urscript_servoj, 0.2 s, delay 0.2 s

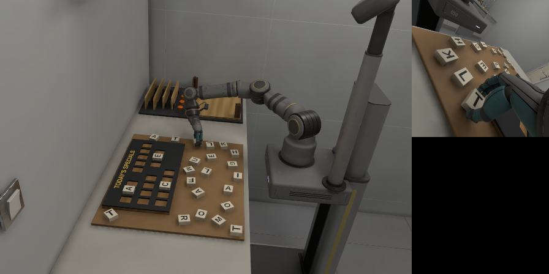R joints 57 80 70 61 -37 92 -114, 484 -140 35, 0 0 -100, -34 94 0, 37, tips 13 13 105, 18 63 106, 3 62 106. Torso joints 574. Base. Camera 394 1312 939, 3 -86 -52, -100 -7 6
servoj([1.0017, 1.3961, 1.2135, 1.0631, -0.6397, 1.6008, -1.9824])
rq_move(137)
set_thumb([0.013, 0.013, 0.105])
set_index([0.018, 0.063, 0.106])
set_middle([0.003, 0.062, 0.106])
set_torso([0.574])
set_base([0.000, 0.000, 0.0000])

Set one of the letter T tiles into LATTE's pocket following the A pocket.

servoj([0.9941, 1.3266, 1.2421, 1.0729, -0.5586, 1.5247, -1.7759])
rq_move(194)
set_thumb([0.015, 0.044, 0.096])
set_index([0.017, 0.044, 0.100])
set_middle([0.003, 0.052, 0.102])
